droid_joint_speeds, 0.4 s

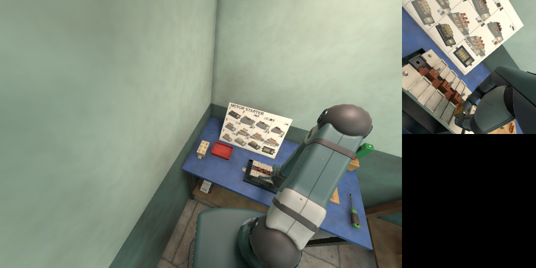R joints 32 51 136 -47 -13, 405 -203 119, -2 -15 -99, 93 -36 4, 4, tips 15 32 124, 16 58 125, 7 44 63. Torso joints 810. Base. Camera 15 181 956, 62 6 -78, 9 -100 0

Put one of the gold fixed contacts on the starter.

[-0.01, 0.08, -0.03, -0.05, 0.00, 1.00, 0.000, 0.000, 0.000, 0.000, 0.000, 0.000, 0.000, 0.000, 0.000, 0.000, 0.000, 0.000, 0.000]
